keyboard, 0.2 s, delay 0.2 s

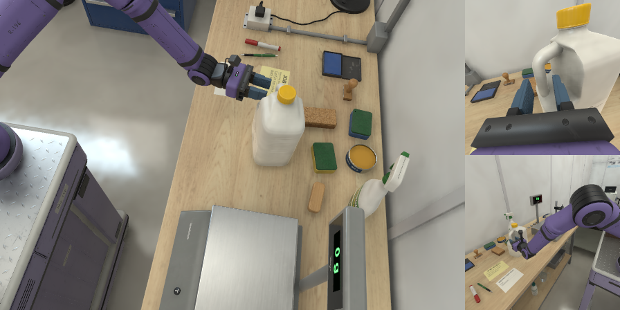R 152 816 635, 95 1 -32, -32 -1 -95, 35. Camera 993, 7 89 46, 100 -7 0

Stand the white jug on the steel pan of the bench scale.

> d16 r2 s3
